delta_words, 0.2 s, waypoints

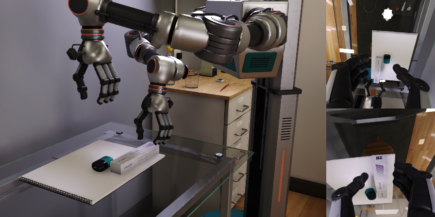R -40 443 1203, -14 97 -22, 85 0 -53, 57, tips 0 -38 145, 23 40 146, 0 36 146, -23 37 146. L -182 249 1003, 0 100 -5, -86 3 51, 58, tips 0 38 145, 23 -37 147, 0 -37 147, -23 -36 147. Base. Camera 513, 0 27 96, 100 -1 0

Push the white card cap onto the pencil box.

R right 10 up 76 away 17 tipaway 0 open 1i500497500m500500500r500500500 L right 0 tipaway 0 open 1t500501500i500500500m500500500r500500500 B500500500
